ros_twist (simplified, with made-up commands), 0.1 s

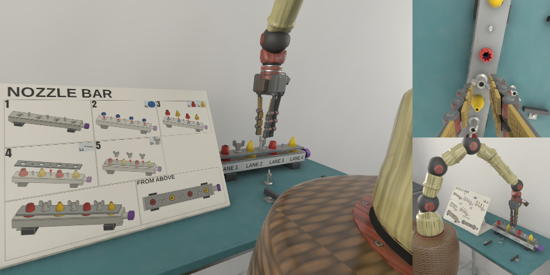R 579 -201 143, 0 0 -100, -96 -29 0, 25. Base. Camera 0 247 289, 89 -37 -25, -37 -93 6

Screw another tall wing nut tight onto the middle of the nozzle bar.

twist: {linear: {x: -0.002, y: 0.003, z: -0.001}, angular: {x: 0.01, y: 0.02, z: 1.96}}
gripper: {position: 0.025}
cmd_vel: {linear: {x: 0.000, y: 0.000}, angular: {z: 0.00}}
